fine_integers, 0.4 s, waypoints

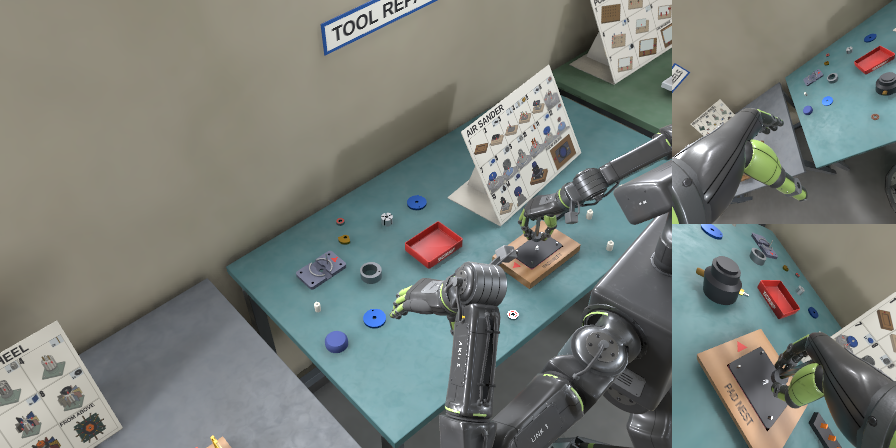R 412 -248 937, 1 -1 -100, 95 32 0, 20, tips 15 27 124, 24 61 125, 6 63 125, -11 43 56, -22 41 51. L 291 341 1248, 0 0 -100, -100 0 0, 96, tips 15 12 123, 21 -106 124, 4 -106 125, -13 -107 122, -28 -104 102. Base. Camera -196 959 2266, 55 -47 -69, -72 -69 -10
41194,-24824,93652,18193,25462,-87,1951,1510,2724,12415,2423,6091,12534,567,6260,12463,-1055,4324,5575,-2195,4137,5082,29058,34073,124838,22191,-22199,-15,9600,1504,1199,12309,2112,-10567,12423,400,-10620,12530,-1256,-10690,12154,-2816,-10437,10222,0,0,0

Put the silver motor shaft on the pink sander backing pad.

40457,-24460,92621,15338,27287,-85,502,1697,4326,11973,2236,5167,12244,557,5657,12246,-1068,4292,5563,-2152,4133,5084,29060,34079,124824,22190,-22199,-22,9600,1503,1195,12310,2112,-10563,12425,400,-10617,12531,-1257,-10692,12153,-2816,-10435,10224,-5,-11,-1
